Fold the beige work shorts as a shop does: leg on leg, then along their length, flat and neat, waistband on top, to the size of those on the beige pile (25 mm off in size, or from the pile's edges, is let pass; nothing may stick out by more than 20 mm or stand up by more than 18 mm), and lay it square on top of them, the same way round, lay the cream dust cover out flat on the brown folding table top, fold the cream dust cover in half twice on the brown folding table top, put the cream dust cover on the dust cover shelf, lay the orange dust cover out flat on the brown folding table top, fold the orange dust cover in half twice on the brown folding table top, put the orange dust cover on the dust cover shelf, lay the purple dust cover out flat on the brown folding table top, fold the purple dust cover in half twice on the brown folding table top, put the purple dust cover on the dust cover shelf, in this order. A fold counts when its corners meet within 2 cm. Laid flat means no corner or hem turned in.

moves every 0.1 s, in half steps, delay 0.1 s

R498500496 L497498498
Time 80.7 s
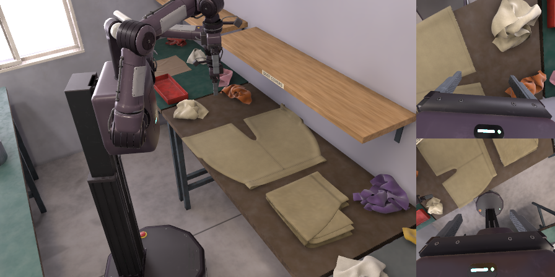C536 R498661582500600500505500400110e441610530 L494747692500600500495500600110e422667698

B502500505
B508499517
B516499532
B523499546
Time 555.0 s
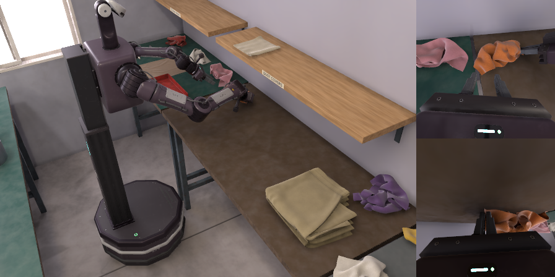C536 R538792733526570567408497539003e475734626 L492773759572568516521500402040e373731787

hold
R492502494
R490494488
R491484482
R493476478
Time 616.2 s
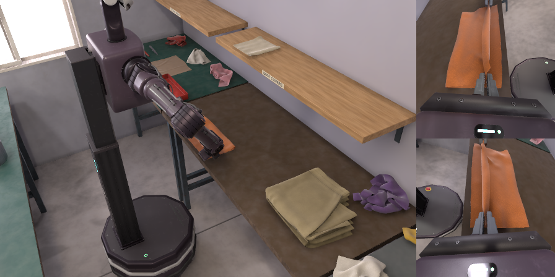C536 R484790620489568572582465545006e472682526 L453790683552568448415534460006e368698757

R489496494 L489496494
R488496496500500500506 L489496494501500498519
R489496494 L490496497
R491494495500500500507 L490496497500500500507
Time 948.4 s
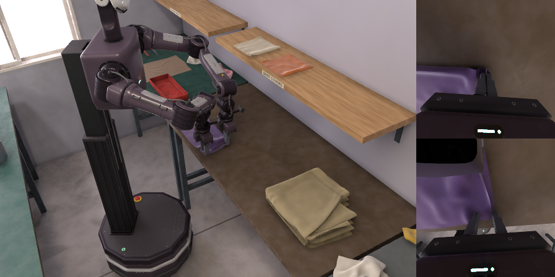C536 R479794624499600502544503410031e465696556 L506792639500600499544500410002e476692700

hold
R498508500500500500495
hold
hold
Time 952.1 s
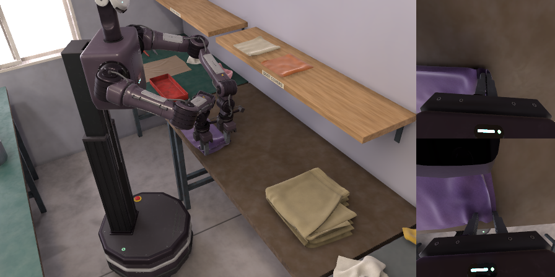C536 R478794625500600501544501410033e466696558 L506792640500600499544500410002e476692699

hold
R496510496498500498495
hold
R496510496498500500495
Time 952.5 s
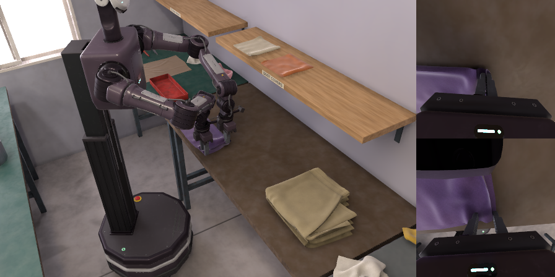C536 R478794625501600501544501410033e466696558 L506792639500600499544500410002e476692699

hold
hold
hold
R498510496498500500495
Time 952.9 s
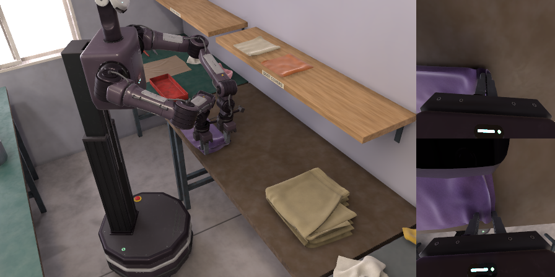C536 R478794626500600501544501410028e466696558 L506792640500600499544500410002e476692700

R496510498
R494510500498500500490
R494508502
R492508504
R494508500
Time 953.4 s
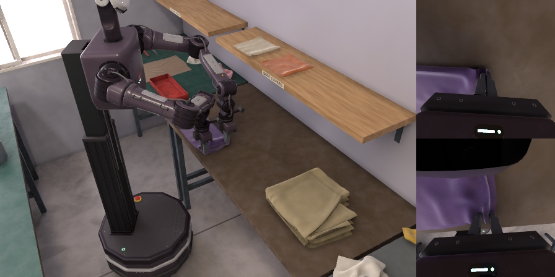C536 R478794626500600501544501410018e466697559 L506792640500600499544500410002e476692700

R494508500
R494508500500500500500
hold
R494508500500500500505
hold
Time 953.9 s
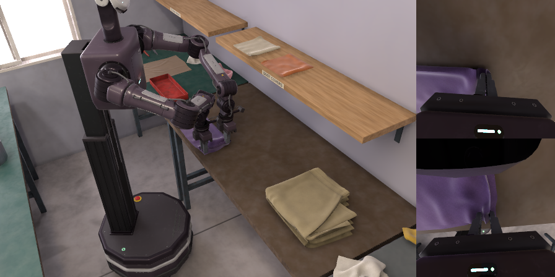C536 R478794627500600501544501410018e466697559 L506792639500600499544500410002e476692700

hold
R494508500500500500497
hold
R494508500500500500497
hold
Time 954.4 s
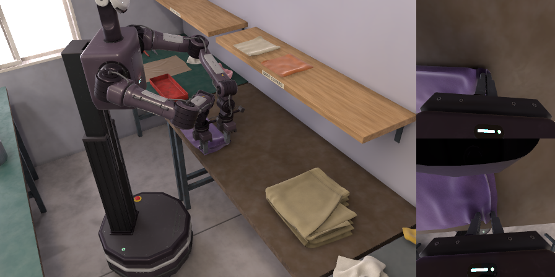C536 R478794627501600502544501410019e466697559 L506792639500600499544500410002e476692700

hold
R496508498498500500506
R496508498496500500512
R496508498
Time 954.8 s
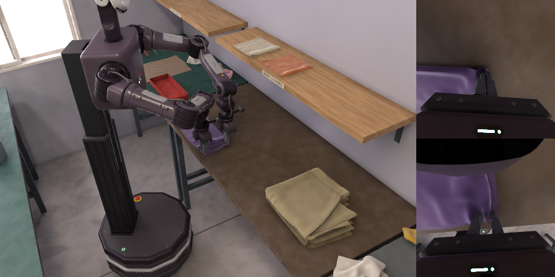C536 R478794626501600501544500410030e466697559 L506792639500600499544500410002e476692700

R496508498498500498500
R498508496
R498508494498500500500
R500508492
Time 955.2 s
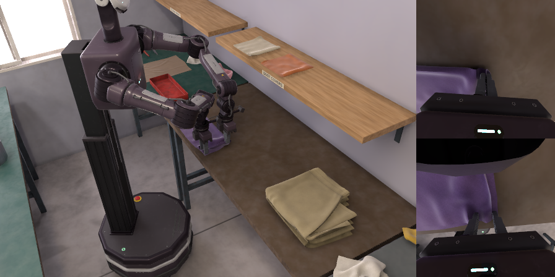C536 R478794626501600500544499410031e466697559 L506792639500600499544500410002e476692700

R500510492500500502500
R500510492502500502497
R500512492502500500494
Re500500500
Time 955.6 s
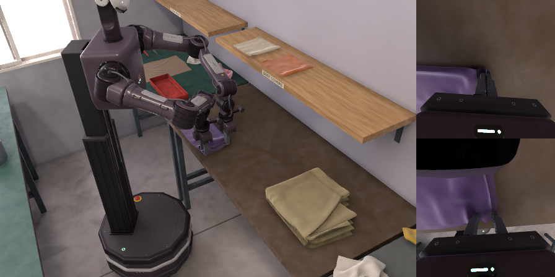C536 R478794626500600502544502410031e466697558 L506792640500600499544500410002e476692700

hold
hold
R496512496500500500496
R496512498
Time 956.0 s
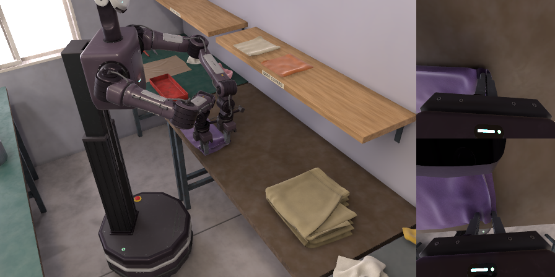C536 R478794626500600502544502410023e466696558 L506792640500600499544500410002e476692699

R494512500500500502494
R494512502
R494512504
R492512504502500500500
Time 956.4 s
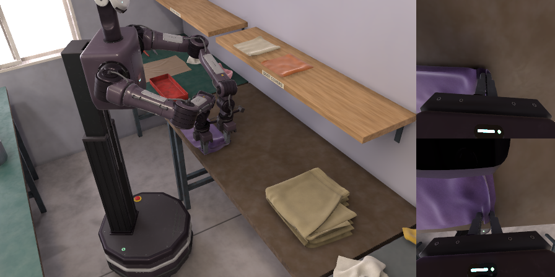C536 R478794626500600502544502410018e466696558 L506792639500600499544500410002e476692699

R492512506
R492512506502500502500
R492512506502500502504
hold
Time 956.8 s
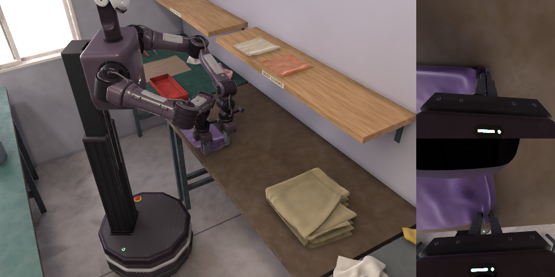C536 R478794626500600502544502410018e466696558 L506792639500600500544500410002e476692699

hold
hold
R492512504502500502504
R494512502502500502496
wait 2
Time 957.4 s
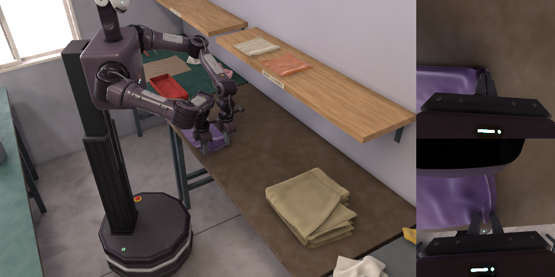C536 R478794626500600503544502410022e466696558 L506792639500600499544500410002e476692700

R496510500502500502514
R498508498504500502511
R498508496
R498506494504500502520
